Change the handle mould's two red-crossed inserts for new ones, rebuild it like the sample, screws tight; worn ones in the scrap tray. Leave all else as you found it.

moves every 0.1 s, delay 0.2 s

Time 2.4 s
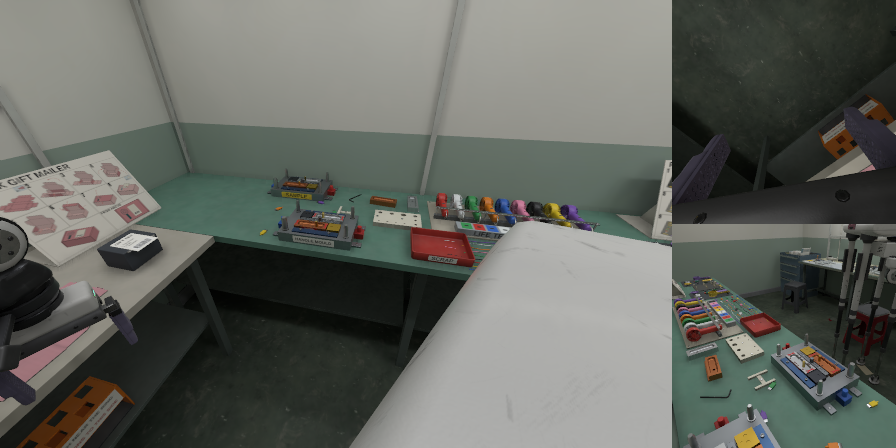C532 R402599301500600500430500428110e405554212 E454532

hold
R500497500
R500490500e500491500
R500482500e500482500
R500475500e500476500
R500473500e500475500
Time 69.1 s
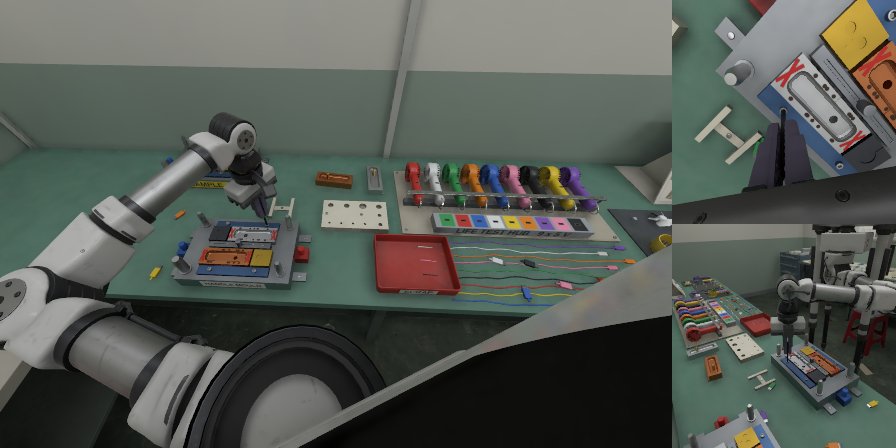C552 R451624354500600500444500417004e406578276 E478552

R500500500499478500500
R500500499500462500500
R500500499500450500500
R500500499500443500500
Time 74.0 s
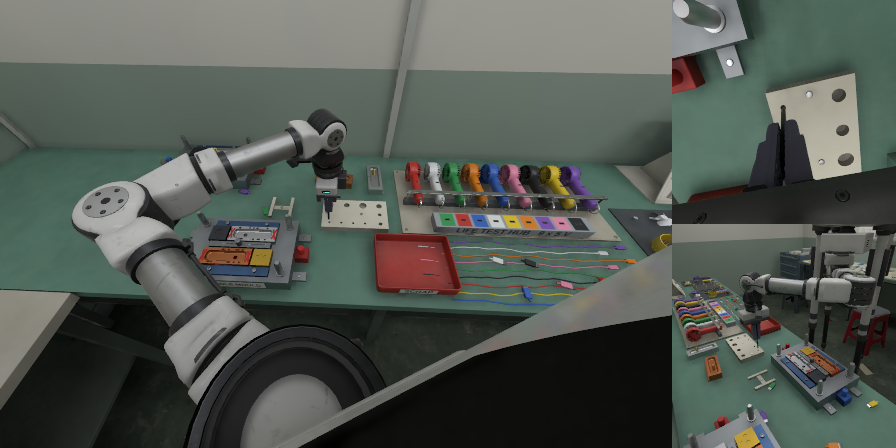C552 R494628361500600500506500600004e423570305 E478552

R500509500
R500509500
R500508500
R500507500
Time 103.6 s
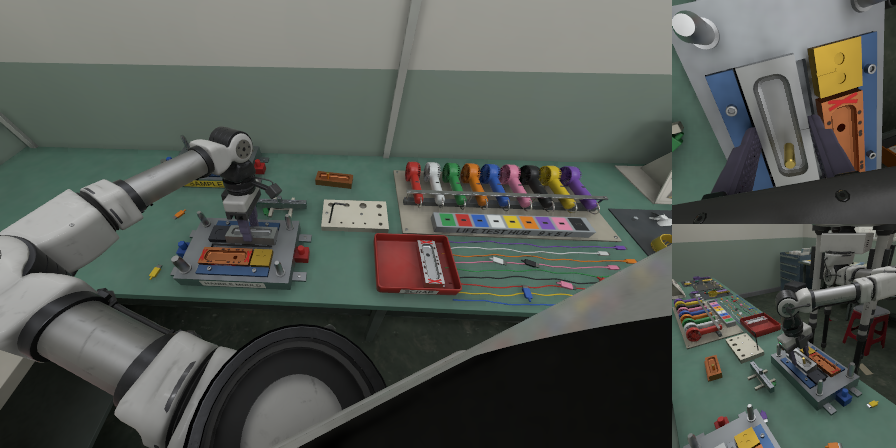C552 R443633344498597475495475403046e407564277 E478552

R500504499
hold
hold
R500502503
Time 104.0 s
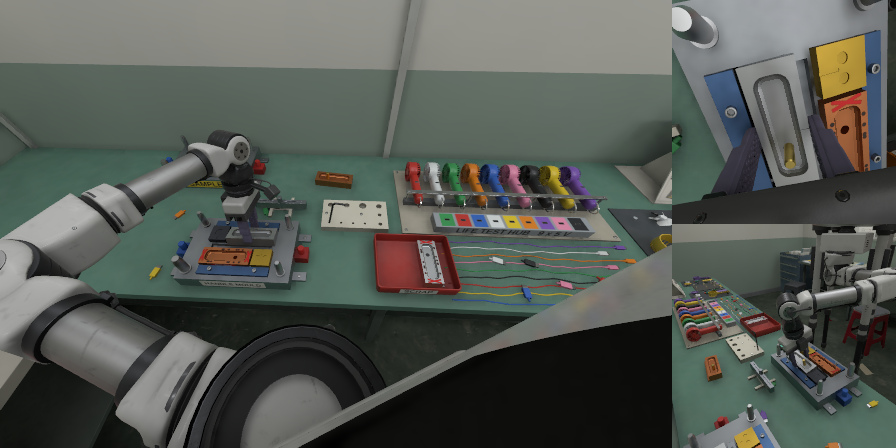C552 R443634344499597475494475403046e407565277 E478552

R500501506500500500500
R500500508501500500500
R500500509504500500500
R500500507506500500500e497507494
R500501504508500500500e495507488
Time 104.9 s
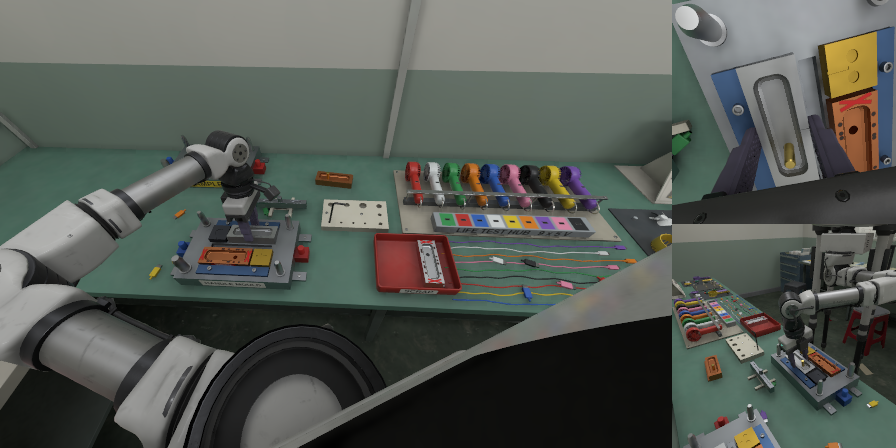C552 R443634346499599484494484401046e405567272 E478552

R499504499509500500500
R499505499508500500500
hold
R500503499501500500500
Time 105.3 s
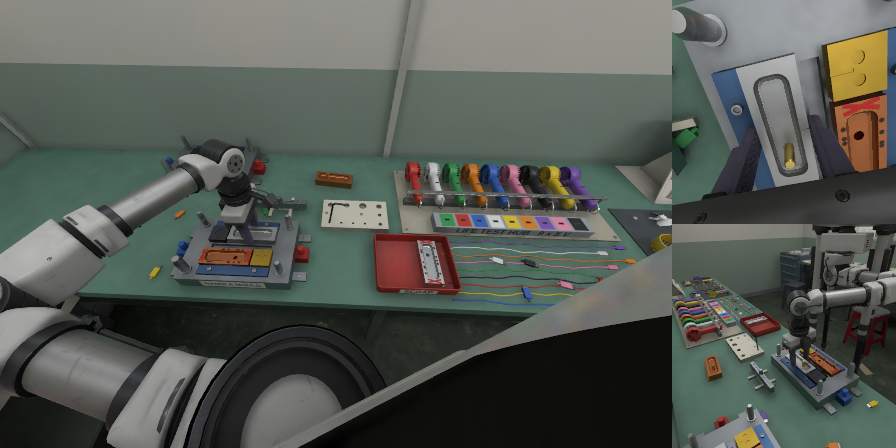C552 R443635345500600497494497400046e403569265 E478552

hold
hold
R500500500
R500500500500500500510
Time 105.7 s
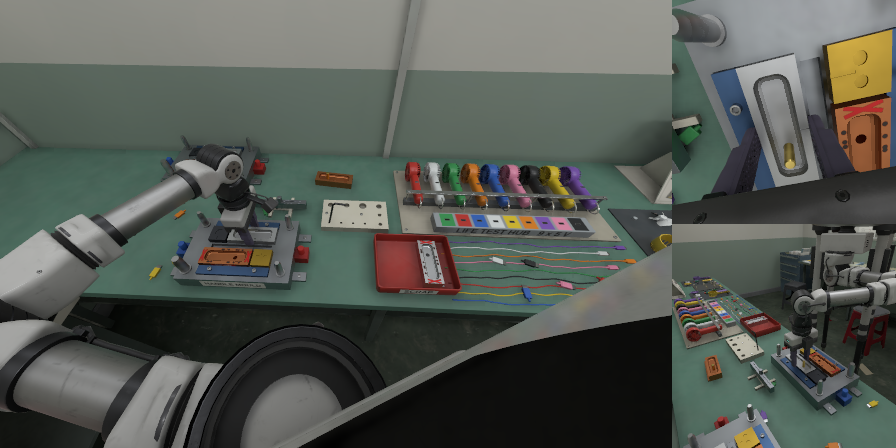C552 R443635345500600500494500400046e403569264 E478552

hold
hold
hold
hold
hold
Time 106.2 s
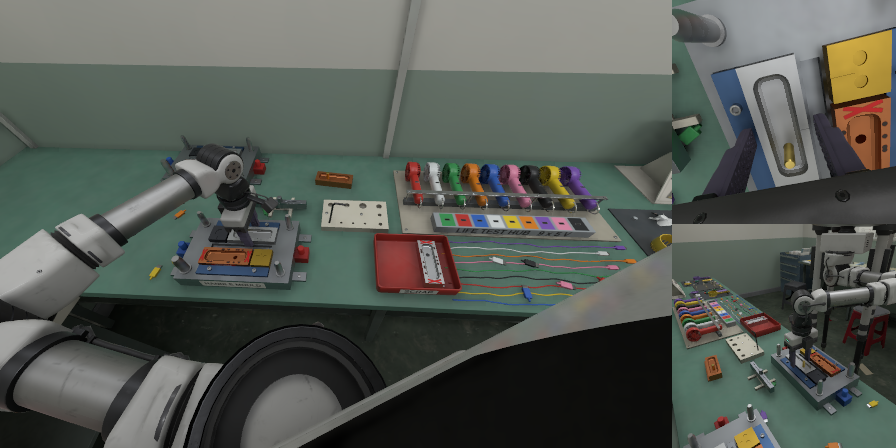C552 R443635345500600500494500400056e403569264 E478552

R500489500
R498479498
R492474490
R484477479
R473486467
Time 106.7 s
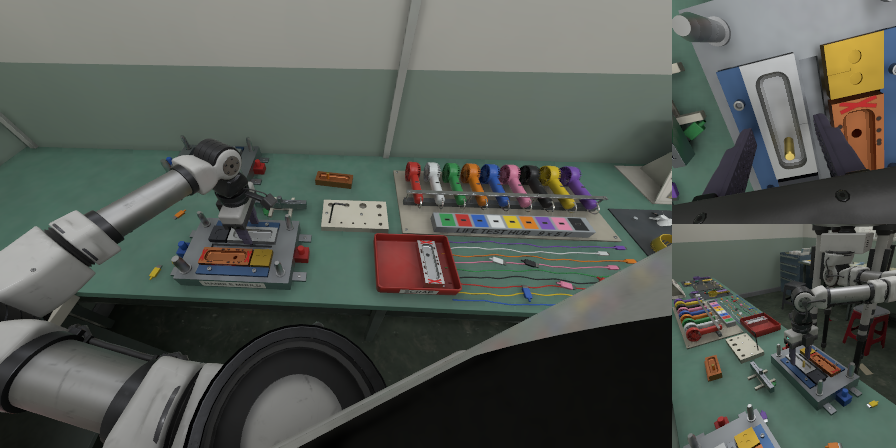C552 R442630344500600500494500400056e403565262 E478552

R467497459
R473509466
R485516481
R495514494
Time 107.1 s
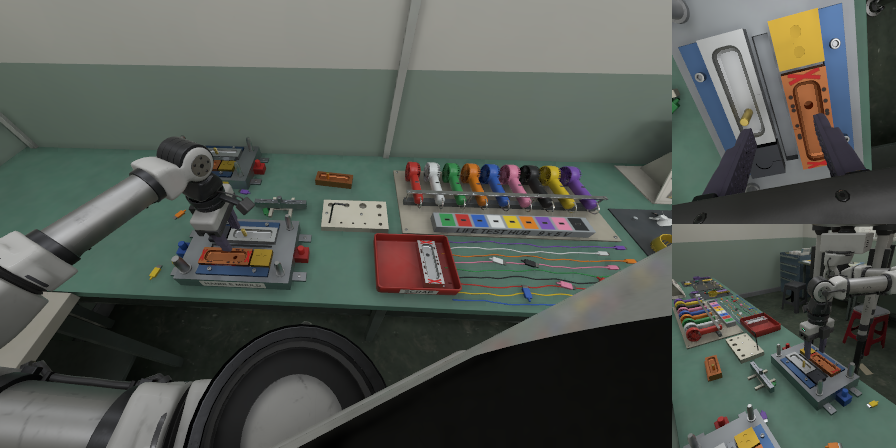C552 R431626330500600500494500400056e402565244 E478552

hold
hold
hold
R499505500
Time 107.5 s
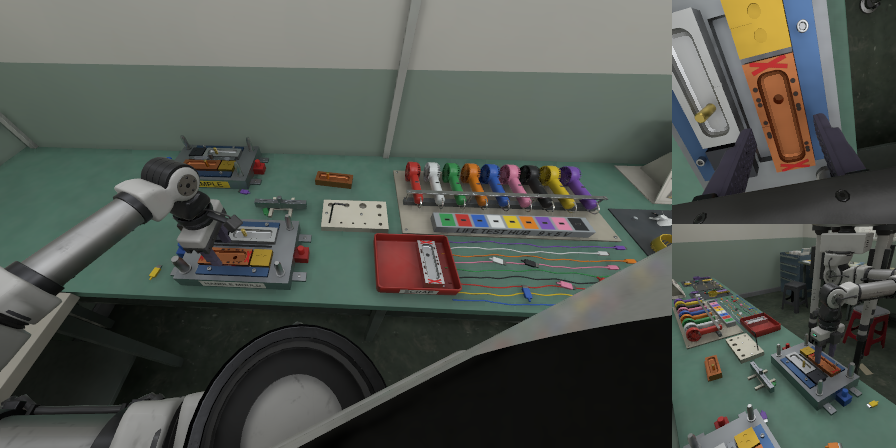C552 R429630328500600500494500400056e402566242 E478552

R500511500
R500514500
R501513500
R500508500
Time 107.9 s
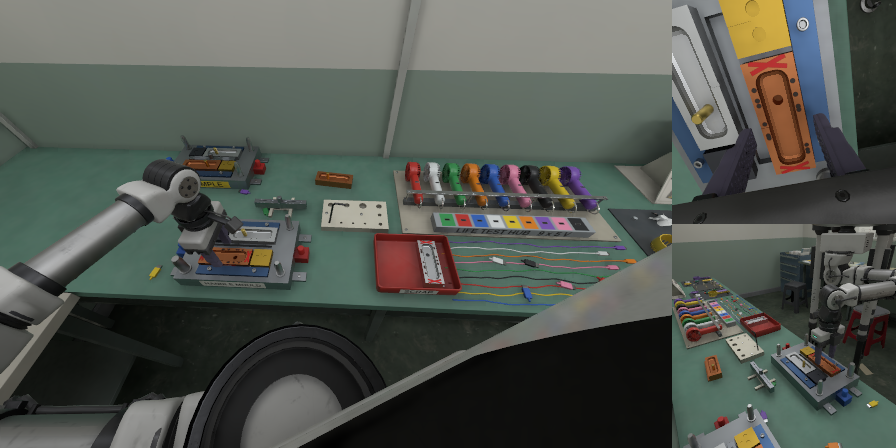C552 R429633328500600500494500400056e402568242 E478552

hold
hold
R500500500500499500460
R500500500500499500460
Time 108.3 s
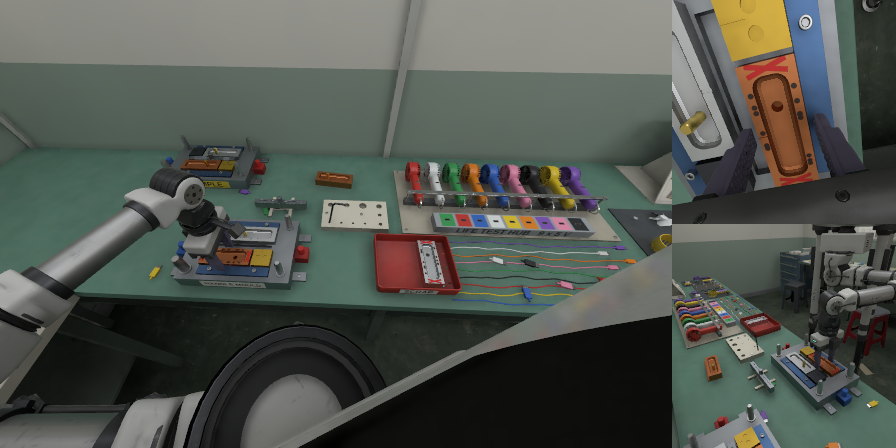C552 R429635328500600500494500400056e401569242 E478552

R500500500500500500460
hold
R500500500500500500460
R500500500500500500490
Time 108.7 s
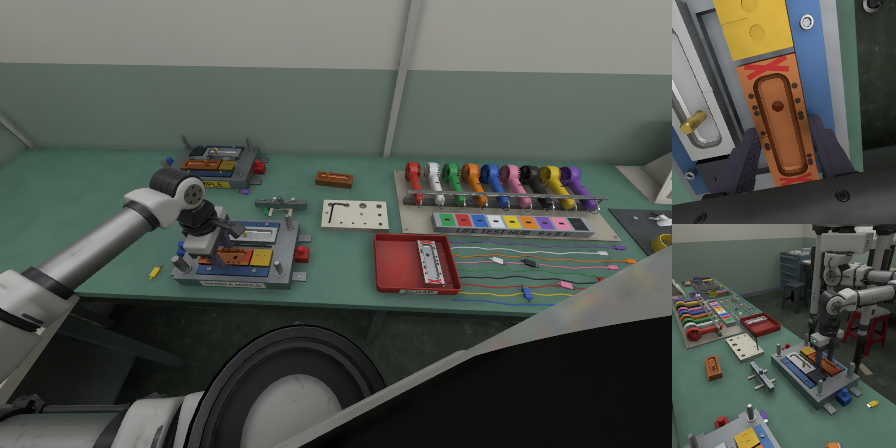C552 R429635328500600500495500400046e401569242 E478552

R500500500500500500490
R500500500500500500490
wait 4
R500499499503500499500
R500497499506500499500
R500496498509500500500
R500496498510500500500
R500496498510500500500
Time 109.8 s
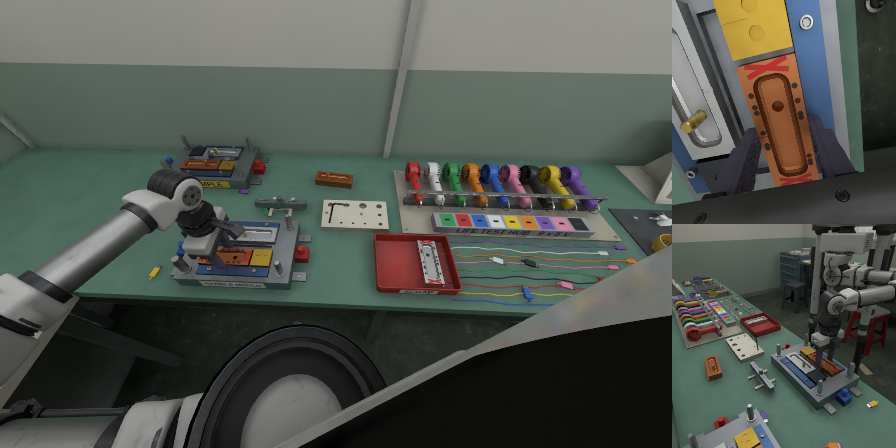C552 R429635328501600504495504400046e402570238 E478552

R500496499509500500500
R500495499509500499500
R500495500509500499500
R500495503507500500500
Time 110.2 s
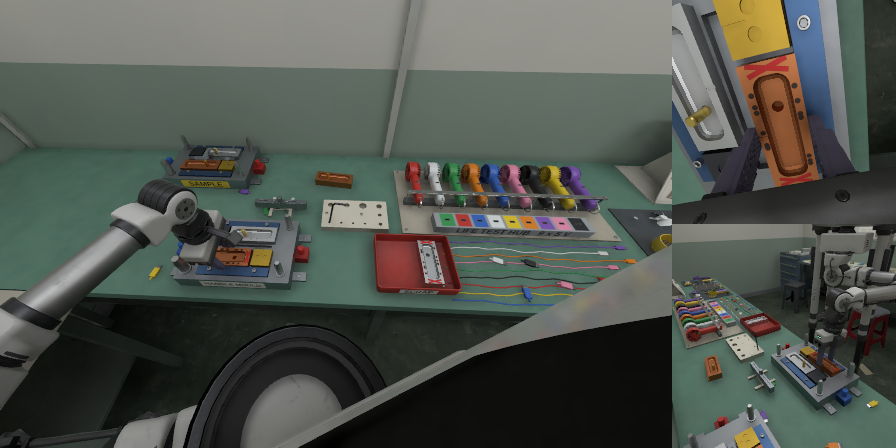C552 R429634327501599516494516401046e403573231 E478552

R500495505
R500495508504500500500
R500495510
R500495510
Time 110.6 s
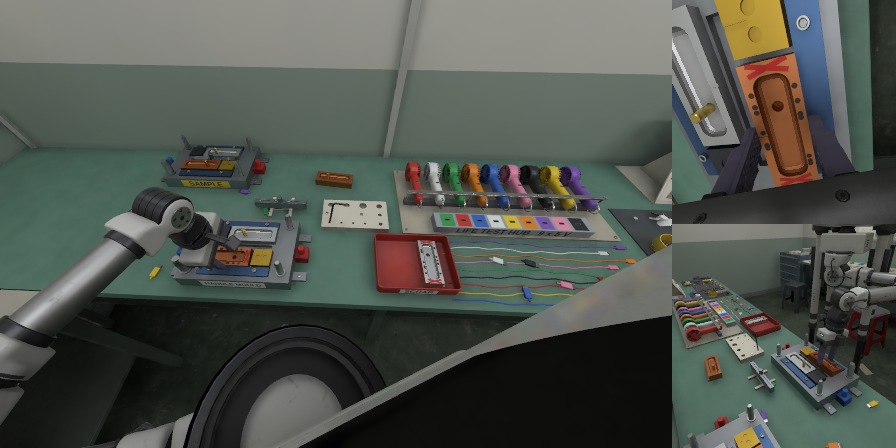C552 R430634328501598521494521402046e403574229 E478552

hold
hold
hold
R500493507
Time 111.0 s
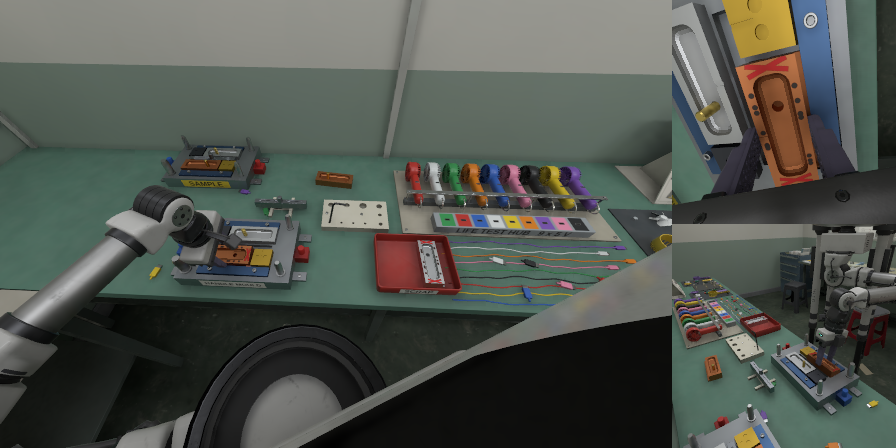C552 R430634329502598522495522403046e403574230 E478552

R500490508
R500487509
R500485508502500500500
R500482506499500500500
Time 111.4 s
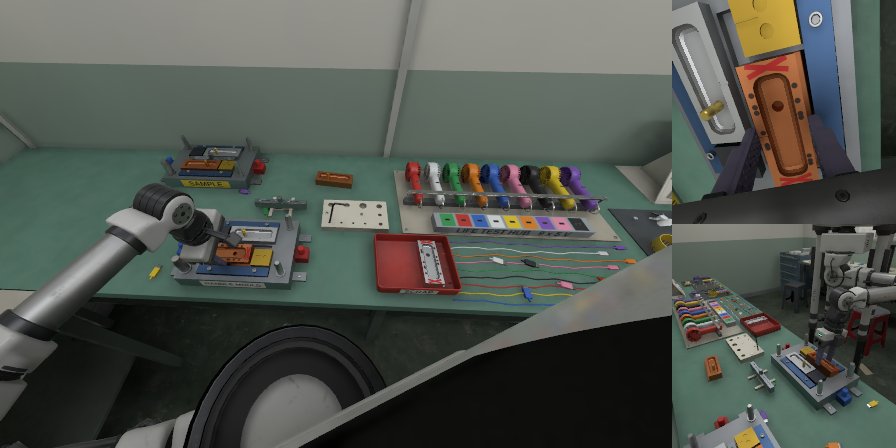C552 R430632330502598522495522403046e403574230 E478552

R500477505497500501500
R501469503497502501500
R503468499496505501500
R514461499497512500500
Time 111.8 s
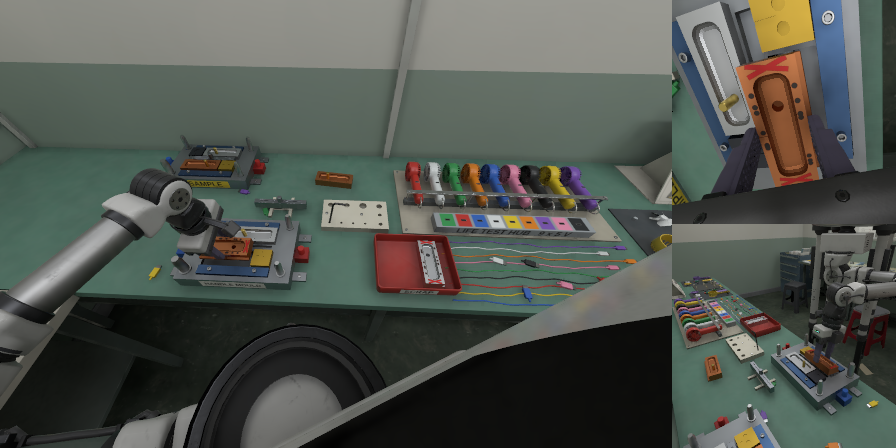C552 R430625332501599517493517402046e402569235 E478552

R529459499497518500500
R548470498498522501500
R561487498498523501500
R568497499498524501500
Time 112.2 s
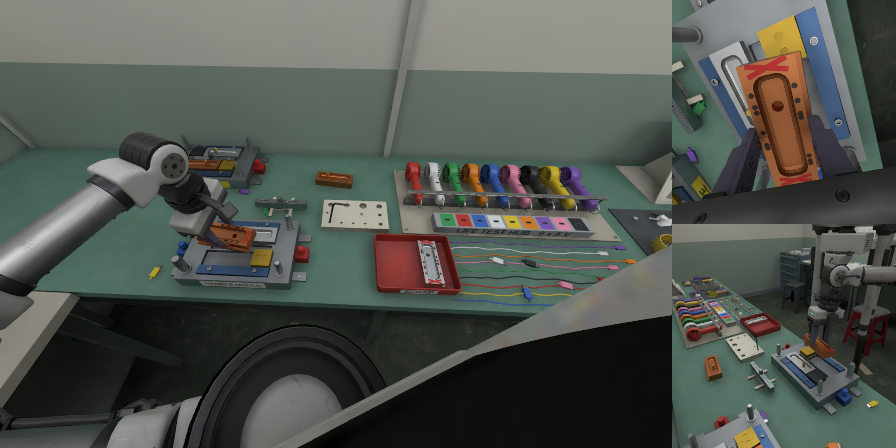C552 R443613331504599512468513406046e403561241 E478552

R569498499498524501500
R570497498498524501500
R570497498498524501500
R569497498499524501500
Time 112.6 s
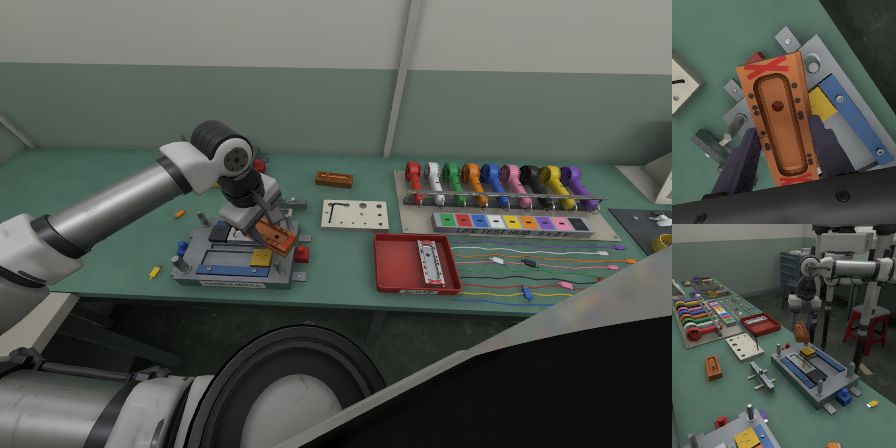C552 R467613330505600508442509419046e404558259 E478552

R569497498499524501500
R569497498498524501500
R569497499498524501500
R569497499499524502500
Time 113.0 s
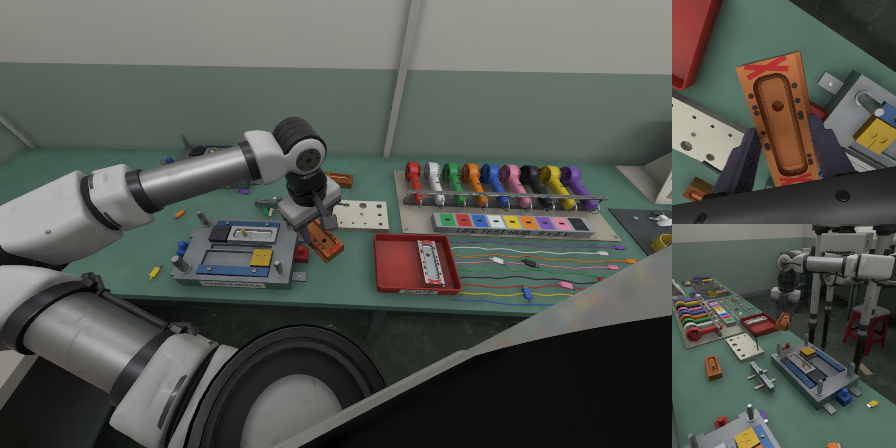C552 R495613329505600503418506443046e412555285 E478552

R569497498500524502500
R568499498500524502500
R564504499499524502500
R552517499499523502500
